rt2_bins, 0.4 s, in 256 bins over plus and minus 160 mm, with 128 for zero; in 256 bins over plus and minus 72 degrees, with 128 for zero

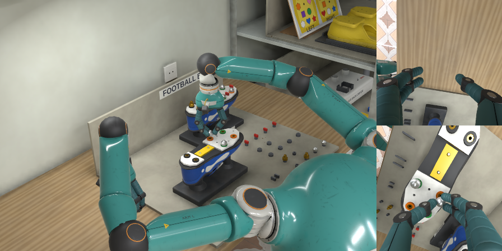R 530 62 185, 0 0 -100, 66 75 0, 9, tips 0 -13 145, 12 12 147, -12 14 147. L 349 458 177, 0 -1 -100, 91 41 0, 62, tips 0 40 145, 12 -39 146, -12 -39 147. Base. Camera -741 850 1076, 76 -42 -50, -51 -86 -5

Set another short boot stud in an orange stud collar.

0 126 130 123 128 128 128 255 128 128 128 128 128 128 128 128 128 128 128 128 128 128 128 128 128 128 128 128 128 128 128 128 128 128 128 128
